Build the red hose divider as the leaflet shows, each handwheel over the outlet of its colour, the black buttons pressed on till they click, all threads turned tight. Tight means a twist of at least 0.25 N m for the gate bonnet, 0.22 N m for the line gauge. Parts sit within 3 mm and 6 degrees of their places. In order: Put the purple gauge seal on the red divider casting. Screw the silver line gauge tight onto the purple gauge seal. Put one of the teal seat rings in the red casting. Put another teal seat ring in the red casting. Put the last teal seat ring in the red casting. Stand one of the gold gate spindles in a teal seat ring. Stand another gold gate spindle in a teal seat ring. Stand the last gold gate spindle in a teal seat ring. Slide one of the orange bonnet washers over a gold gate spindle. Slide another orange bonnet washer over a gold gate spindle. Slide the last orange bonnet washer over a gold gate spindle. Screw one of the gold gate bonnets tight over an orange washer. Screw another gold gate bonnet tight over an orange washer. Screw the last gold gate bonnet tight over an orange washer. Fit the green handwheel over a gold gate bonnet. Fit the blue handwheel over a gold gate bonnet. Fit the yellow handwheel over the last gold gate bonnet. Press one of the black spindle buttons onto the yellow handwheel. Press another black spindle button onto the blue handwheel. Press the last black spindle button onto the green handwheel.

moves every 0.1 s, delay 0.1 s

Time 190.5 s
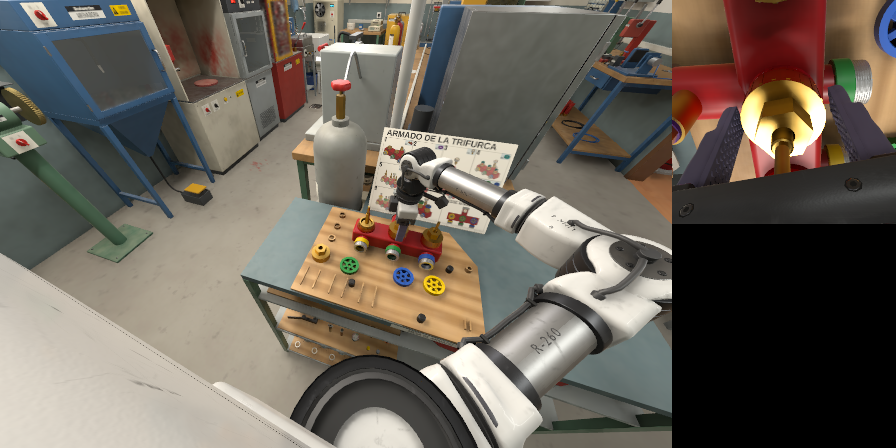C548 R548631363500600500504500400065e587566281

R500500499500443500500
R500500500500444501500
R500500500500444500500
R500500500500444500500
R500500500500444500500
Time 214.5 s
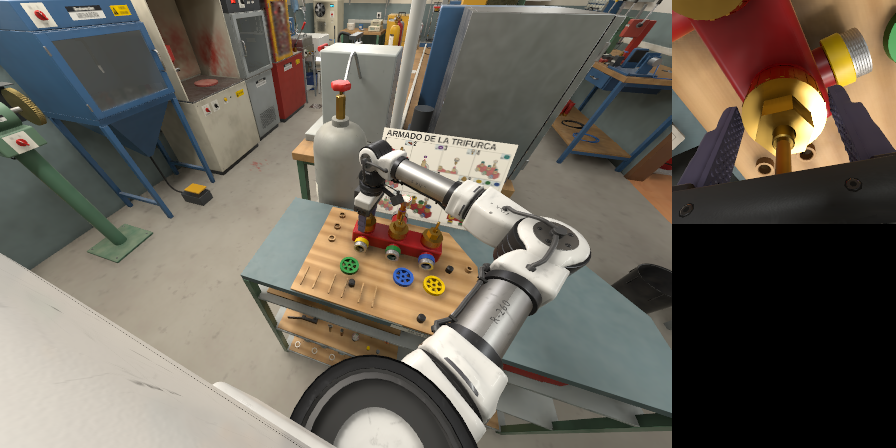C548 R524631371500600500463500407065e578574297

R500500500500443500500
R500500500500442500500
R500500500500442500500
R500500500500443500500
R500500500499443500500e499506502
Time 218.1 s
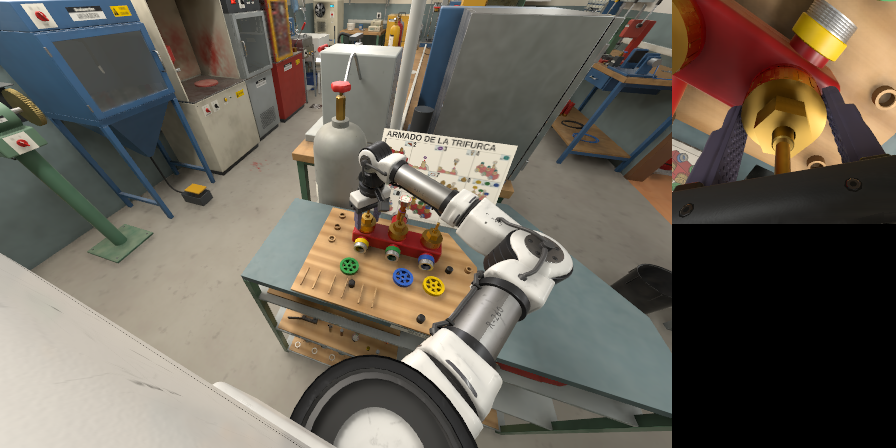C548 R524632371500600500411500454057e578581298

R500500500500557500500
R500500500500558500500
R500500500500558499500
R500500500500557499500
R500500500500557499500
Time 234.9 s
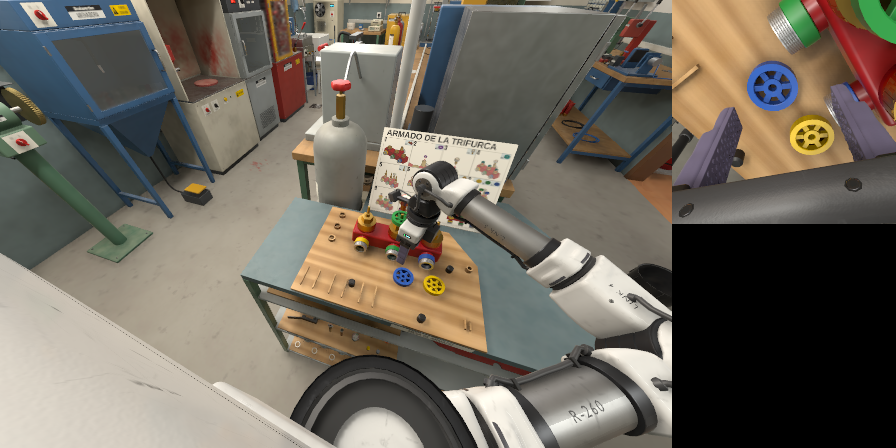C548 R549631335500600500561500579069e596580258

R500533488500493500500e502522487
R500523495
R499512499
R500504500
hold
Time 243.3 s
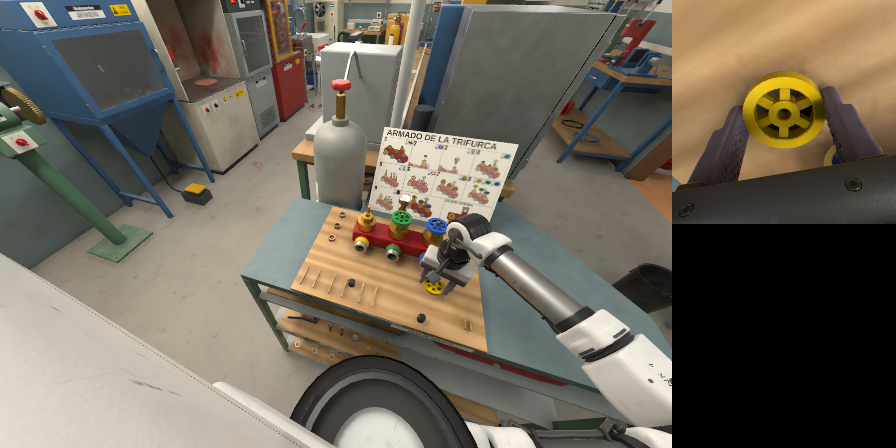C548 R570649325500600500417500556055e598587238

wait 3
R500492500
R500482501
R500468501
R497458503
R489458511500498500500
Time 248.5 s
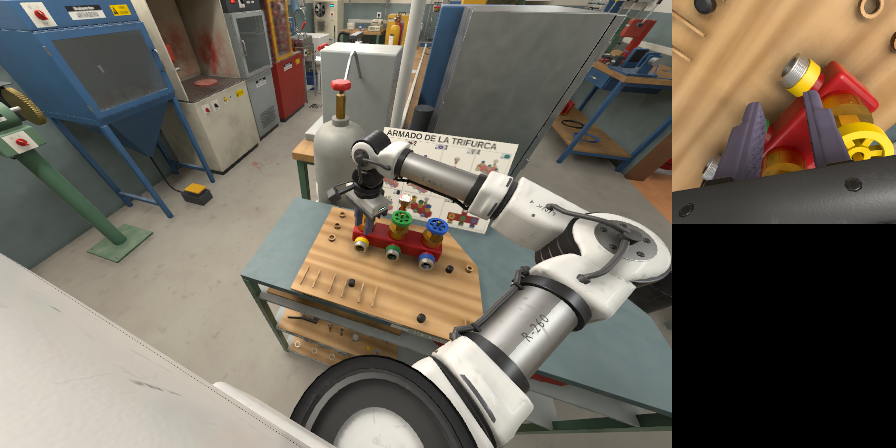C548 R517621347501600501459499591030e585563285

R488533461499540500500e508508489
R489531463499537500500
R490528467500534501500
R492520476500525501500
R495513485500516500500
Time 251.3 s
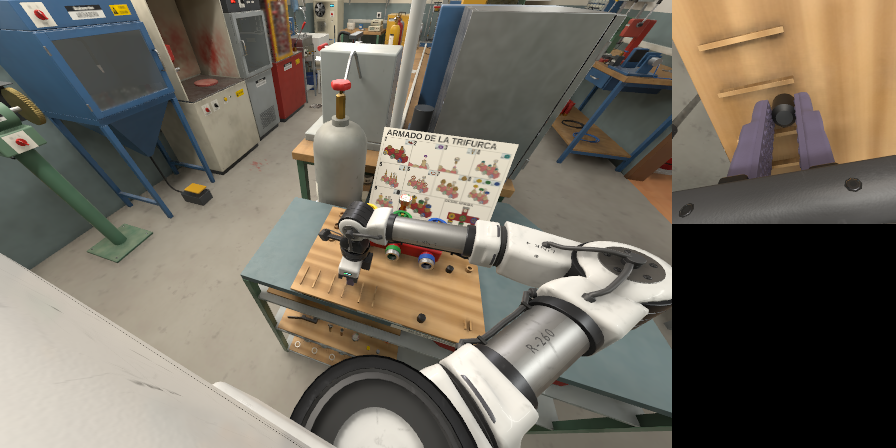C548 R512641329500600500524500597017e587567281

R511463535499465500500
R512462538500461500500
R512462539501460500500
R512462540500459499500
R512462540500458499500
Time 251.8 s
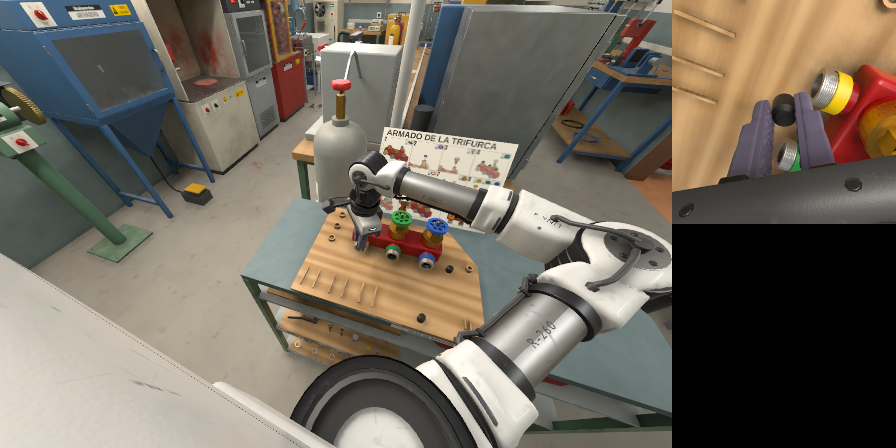C548 R518621349500600500457500590017e584562286

R512464541500458500500
R513473541500458500500
R512482539500459500500
R509492530501468500500
R506497520501479500500
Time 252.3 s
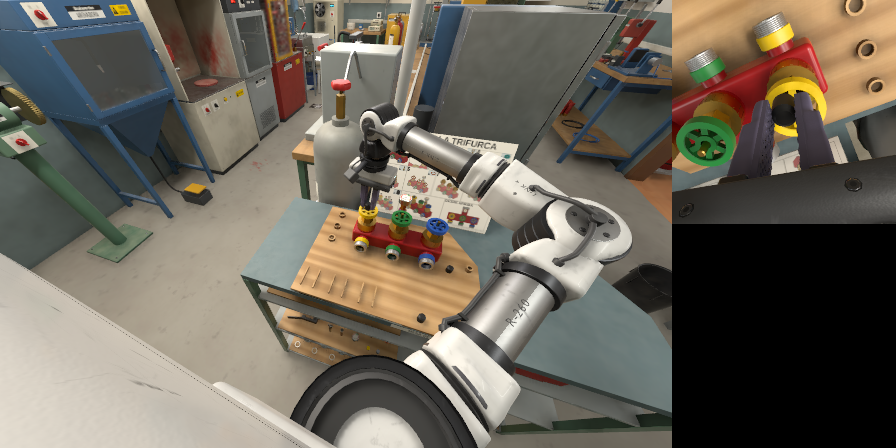C548 R524608369500600500407500538017e577562296

R503500509501490499500
hold
R500500500
R500500500500500500500
R500501500
R500505499
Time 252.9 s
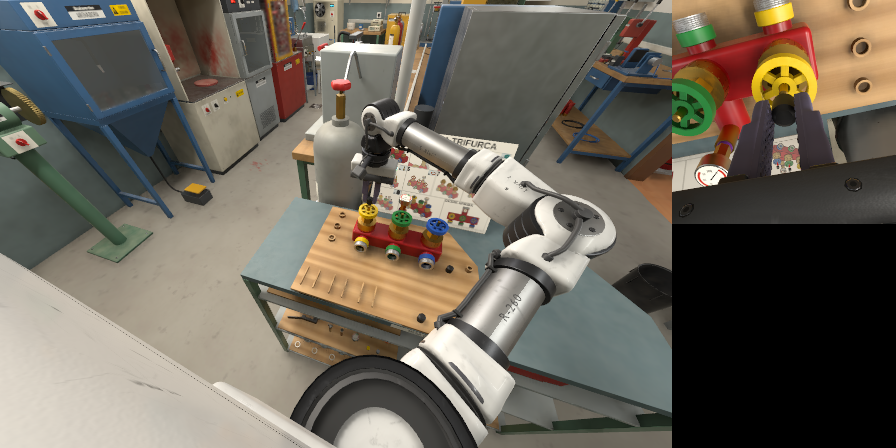C548 R524608371500600500406500533017e576562297

R500508499
R500510499
R500511499
R500511499
R500511500
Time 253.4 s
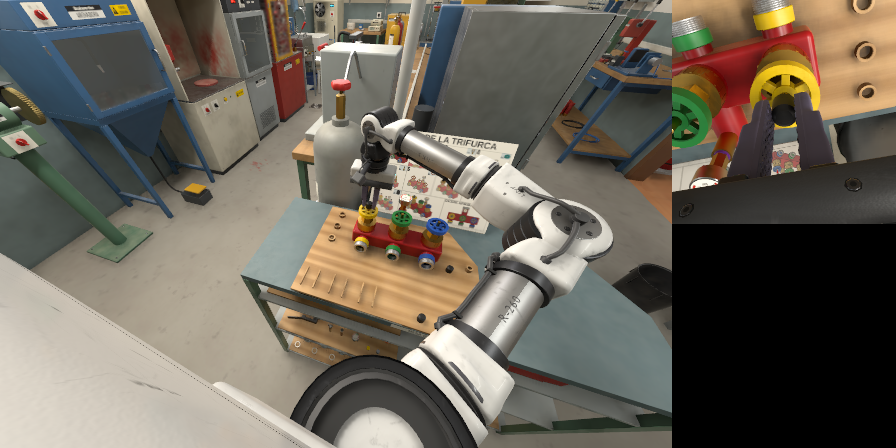C548 R524613370500600500406500533017e577565297

R500510500
R500509500
R500512500
R500514500
R500514500
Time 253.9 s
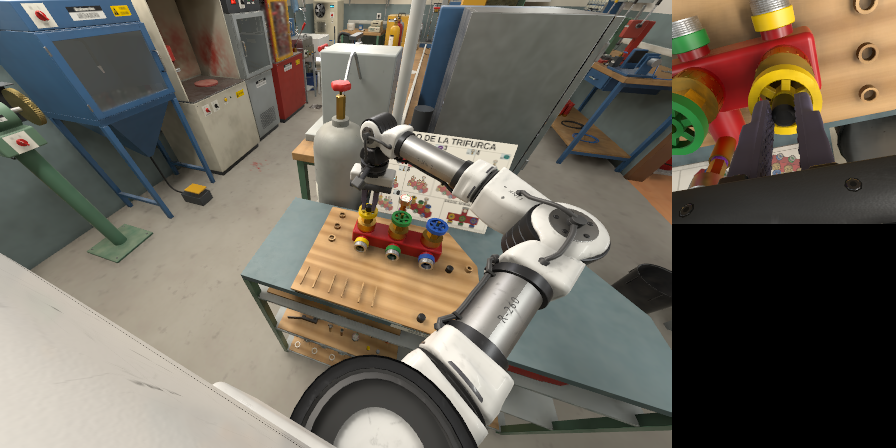C548 R524615371501600501405500533018e577566297

hold
hold
hold
R500507500
R500503500
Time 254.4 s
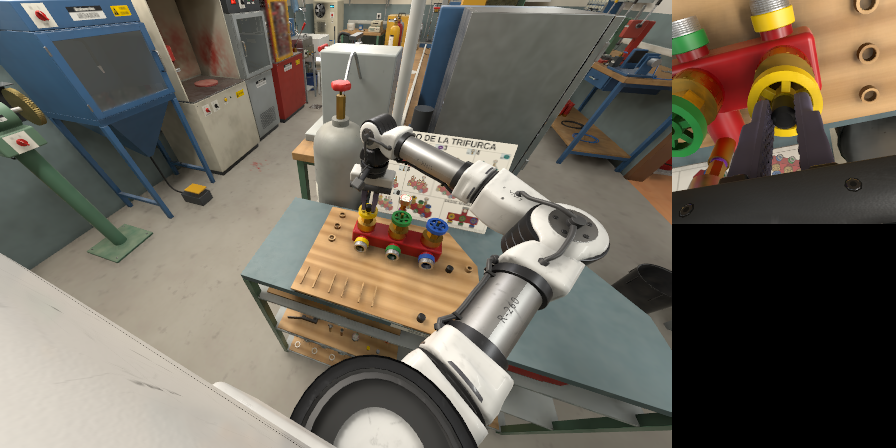C548 R524615371501600501406500533017e577566297

R500499500
R500496500
R500495500
hold
hold
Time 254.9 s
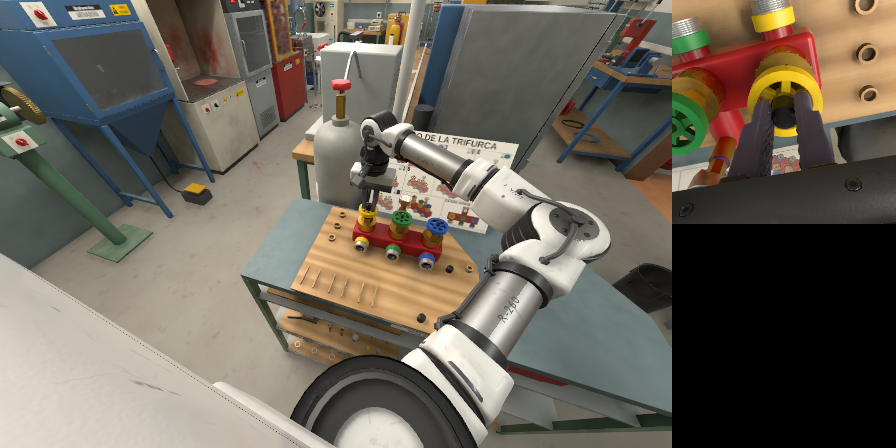C548 R524614370500600500406500533017e577565297

hold
R500501500
R500503500500500500511
R500503500
hold
hold
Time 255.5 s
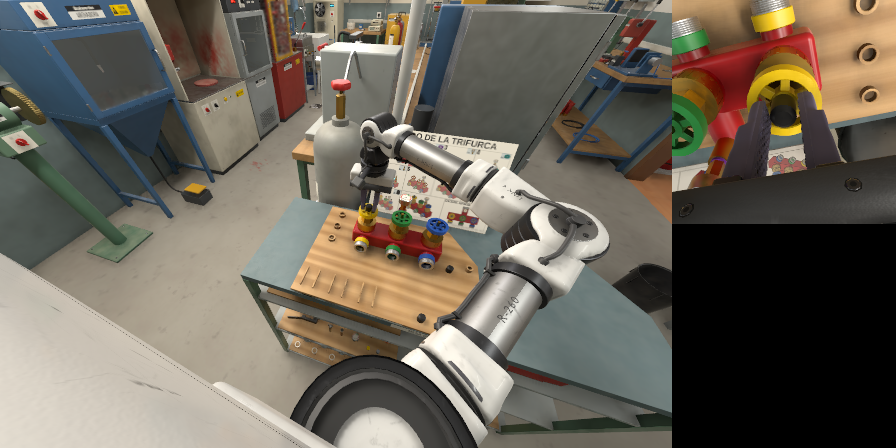C548 R524615370500600500406500533028e577566297

R500499500
R500492500
R501485497
R506483487
R511487476500500500503
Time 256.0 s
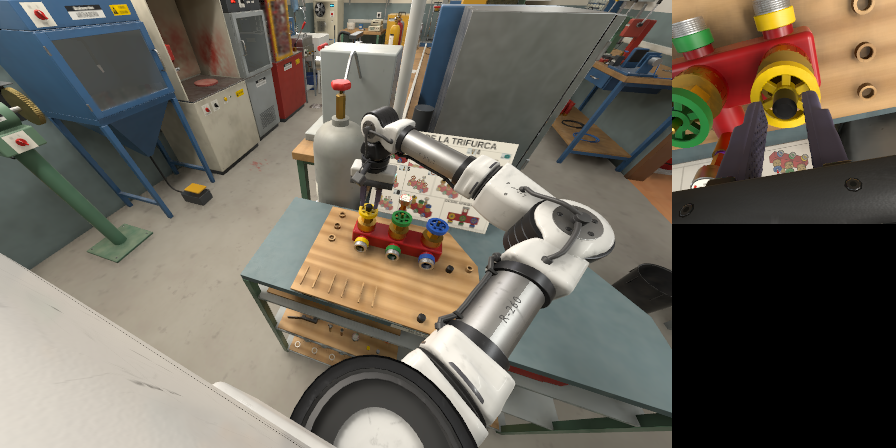C548 R525610368501600500406500533028e578563295

R515499467
R517511461e523511467
R519520456499500501500e525516461
R520523454
R521524452
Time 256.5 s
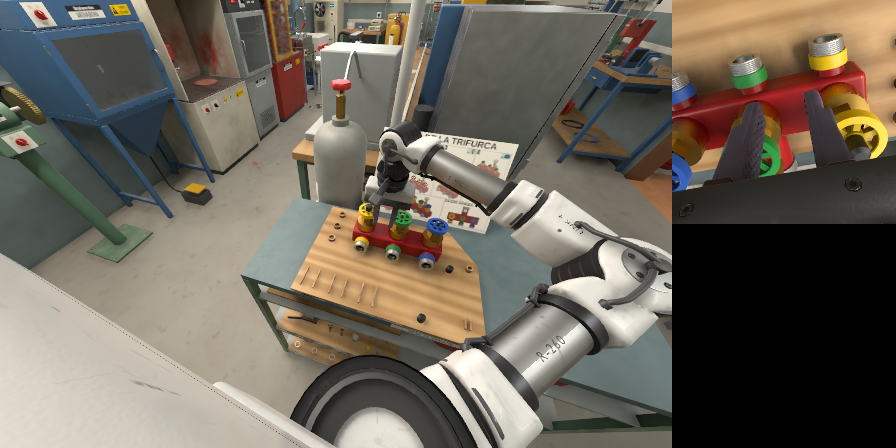C548 R534616348500600501406500533031e590568276

R521524452
R521525452
R520525452
R521524452
R521524452
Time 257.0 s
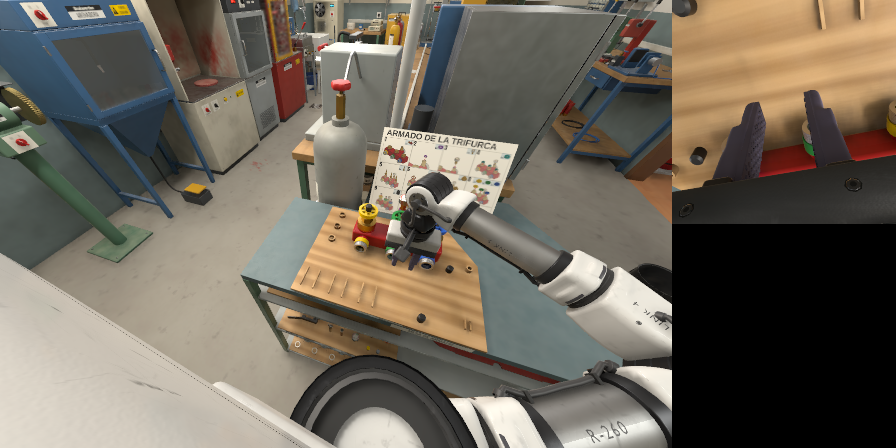C548 R546629323500600500406500533031e597576248

R520523453
R519522456
R515517466
R510511478
R505506489
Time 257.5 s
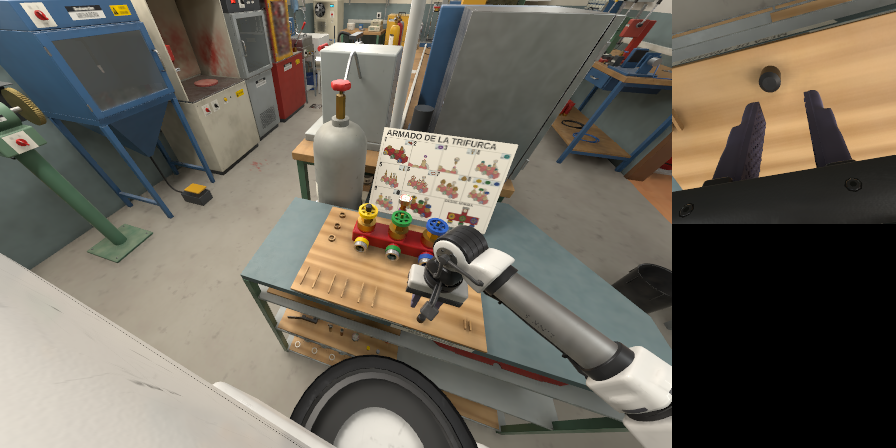C548 R554639303500600500406500533031e596581222

hold
hold
hold
R500508499
R501517498
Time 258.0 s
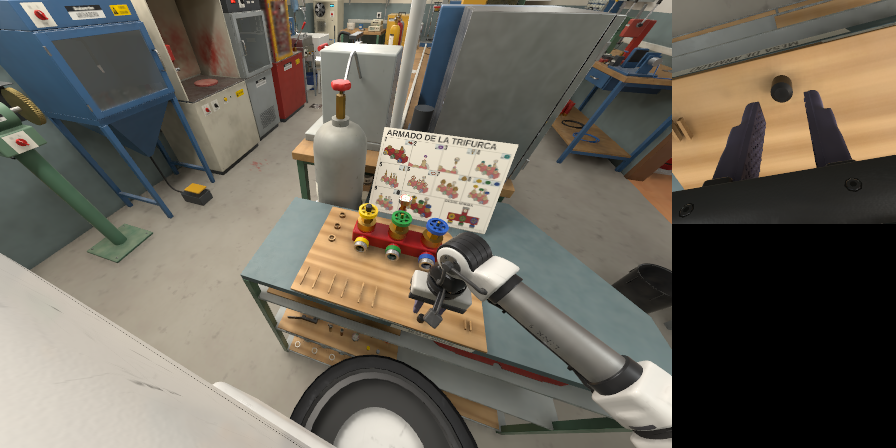C548 R555642302500600500406500533031e596582221

R501521499e499516498
R500519500e500514498
R499512500
hold
R500500500
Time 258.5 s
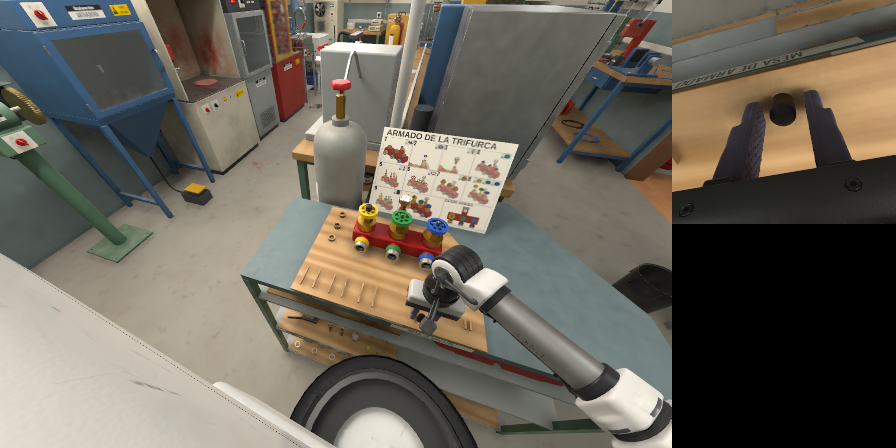C548 R555648302500600500406500533031e595586221

R500500500500500500477
hold
R500501500
hold
hold
hold
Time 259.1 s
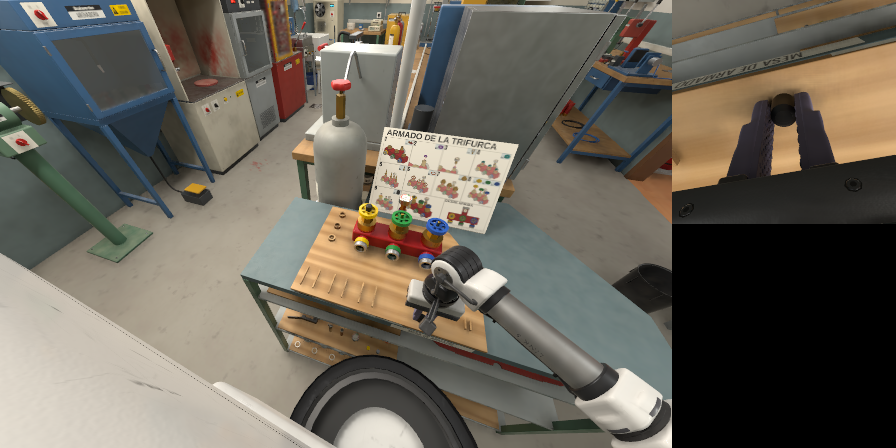C548 R555648302500600500406500533017e595586221

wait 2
R501493502
R502486505
R505478516
R509473527
R512470535
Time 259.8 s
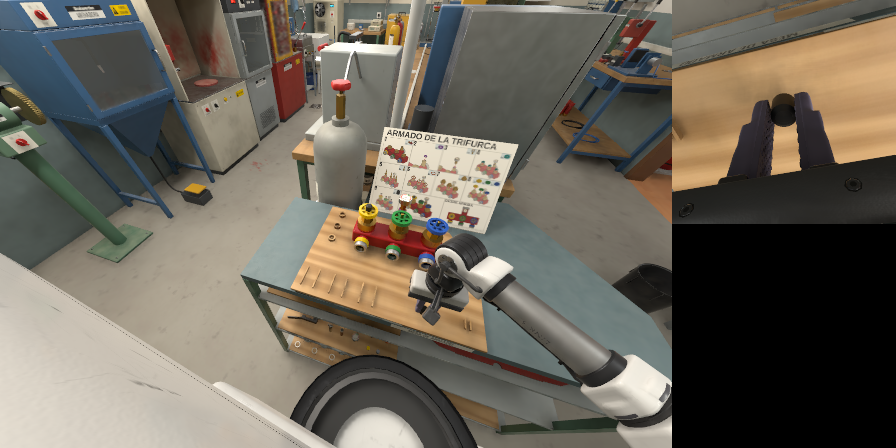C548 R557640308500600500406500533017e597582227

R513470539
R513470540
R513470540
R513470539
R513470539
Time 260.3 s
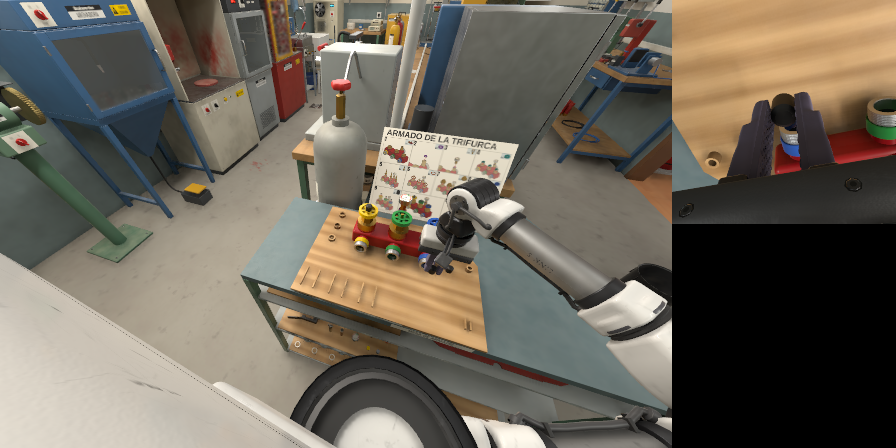C548 R563624328500600500406500533017e597573245

R513470540
R513471540
R513476541
R513482539
R510490531
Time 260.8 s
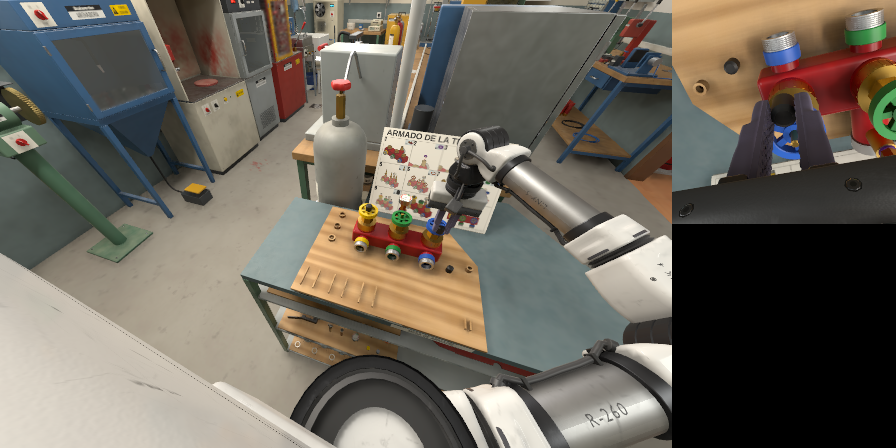C548 R570609351499600500406500533017e594566263

R507496520
R504499510
hold
hold
hold
hold
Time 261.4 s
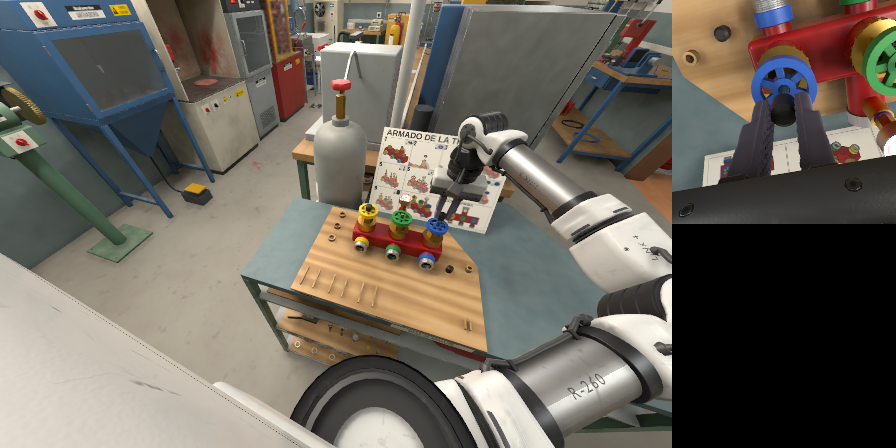C548 R572609355500600500406500533017e593565268

R500505500
R500509500
R500511500
R500510500
R500511500
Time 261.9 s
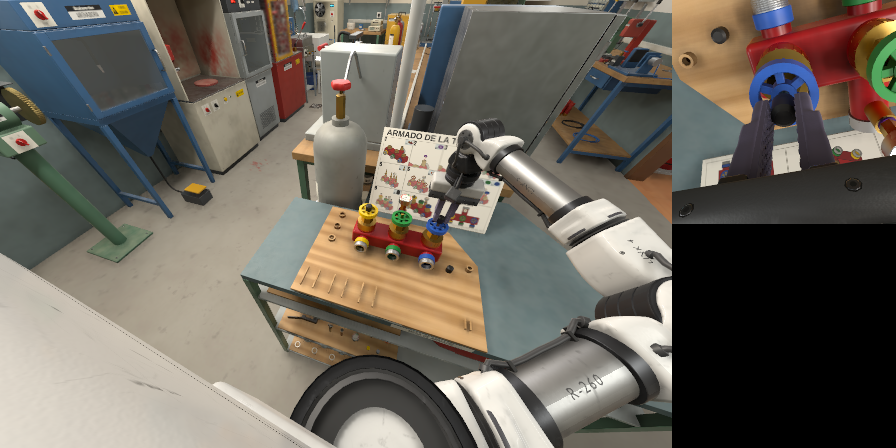C548 R572613355500600500406500533017e593567267

R500511500
R500510500
R500509500
R500512500
R500515500
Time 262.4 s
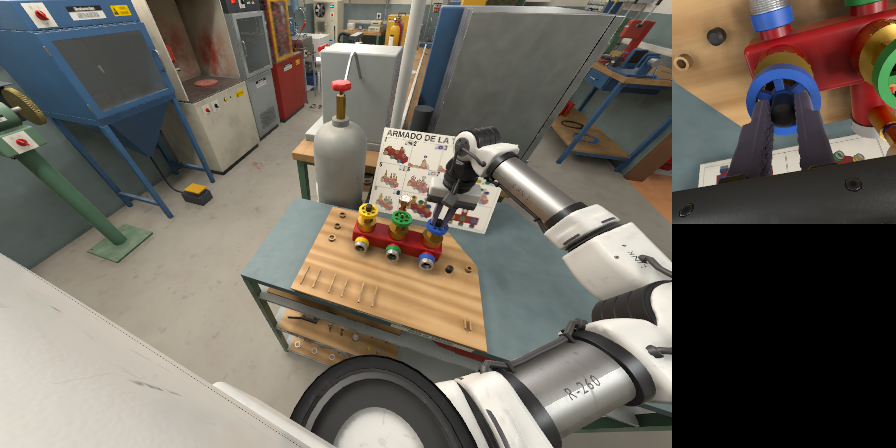C548 R572615355500600501406500533017e593569268

hold
hold
hold
hold
R500507500
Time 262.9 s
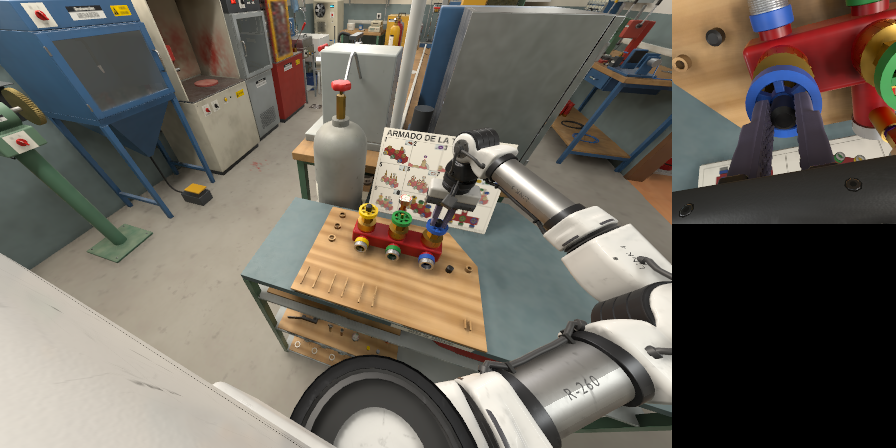C548 R572616355500600501406500533017e594569268

R500503500
R500499500
R500496500
R500495500
hold
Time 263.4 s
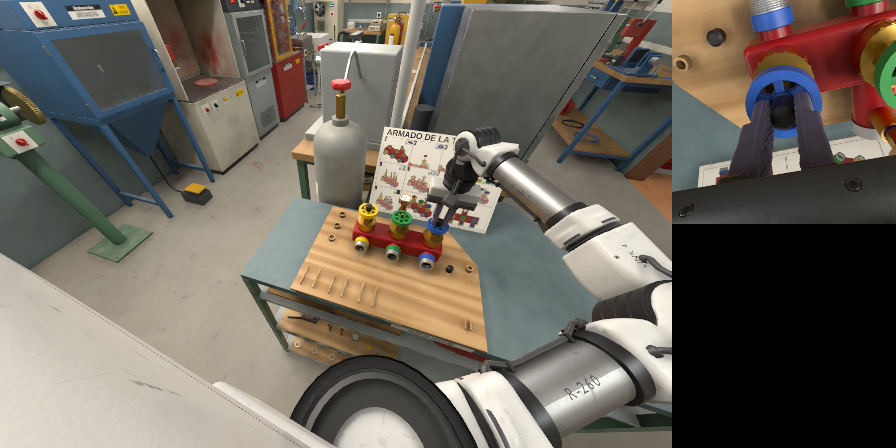C548 R572615355500600500406500533017e593568267

hold
hold
R500502500
R500503500500500500510
R500503500
hold
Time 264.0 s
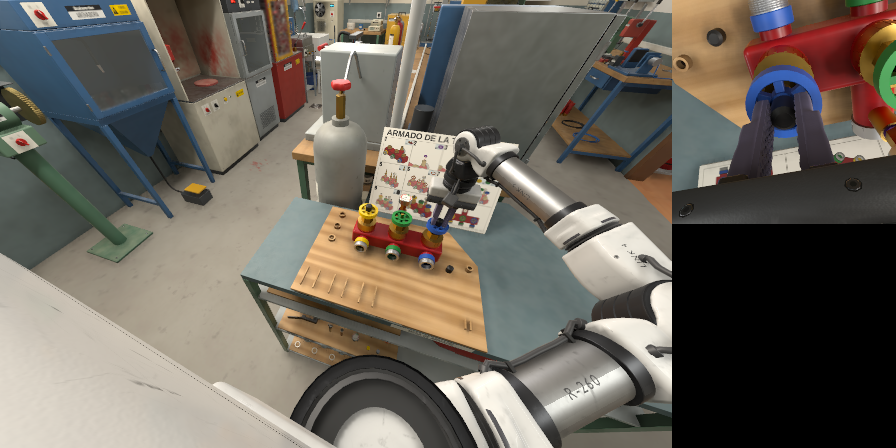C548 R572616355500600500406500533017e593569267

hold
hold
hold
R500499500
R500492500
R502484498500499500503
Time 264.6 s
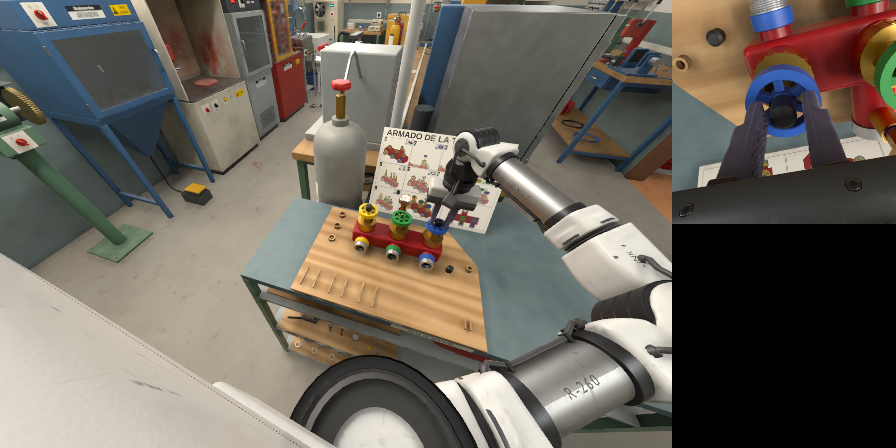C548 R572615355500600500406500533027e593568267

R507481491500497500500
R514485482500495500500
R522500473500492500500
R526516468500491500500
R522535473500492500500
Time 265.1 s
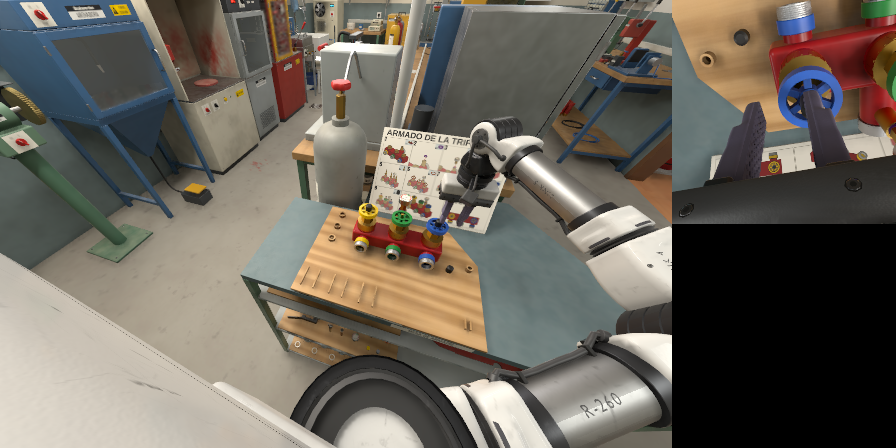C548 R579611346500600500403500524030e596568256

R515547481500494500500
R510553487499496500500e504531485
R507550491500497500500
R503539495
R501525498
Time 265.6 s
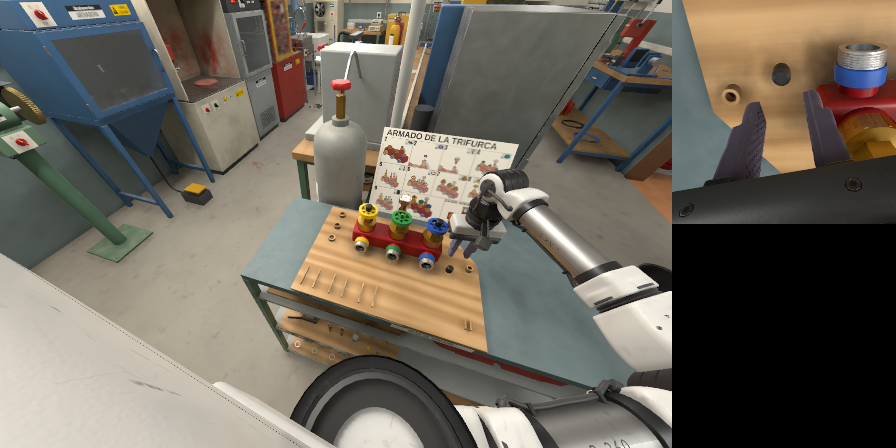C548 R585634338500600500401500516030e598582248

R500512500
R500504500
hold
hold
R500508500
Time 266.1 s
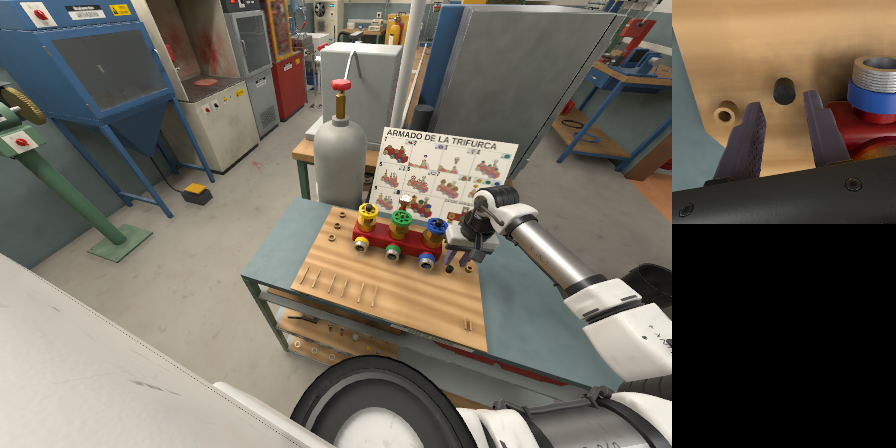C548 R586639338500600501401500516030e598583248

R500516500
R500521501
R500519501
R500512500
hold
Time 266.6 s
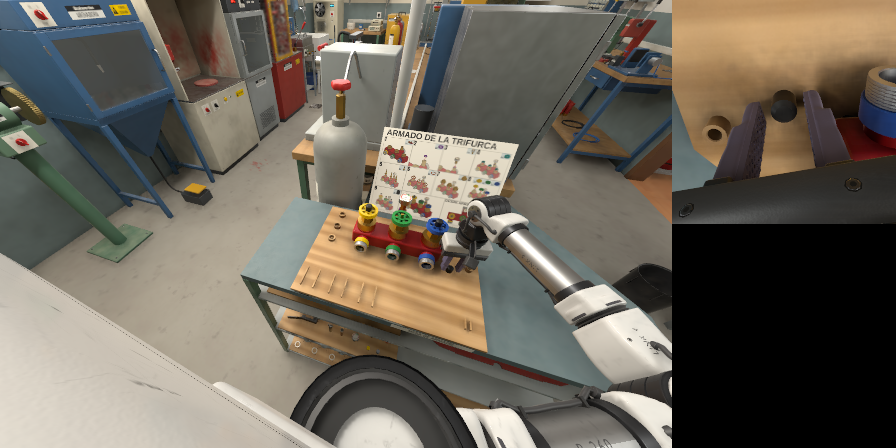C548 R586648338500600500401500516030e597587248

hold
R500500500500500500478
hold
hold
hold
hold
